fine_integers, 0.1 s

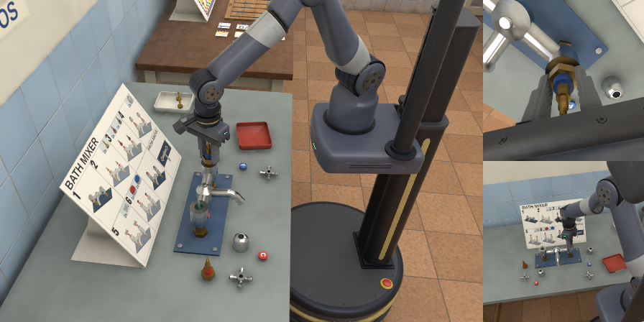R 495 209 951, 0 0 -100, 80 -59 0, 29. Base. Camera 429 1111 1732, -2 -75 -66, -100 1 2
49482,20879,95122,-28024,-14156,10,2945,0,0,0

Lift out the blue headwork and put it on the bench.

49494,20928,95432,-23589,-20723,40,0,2,3,1
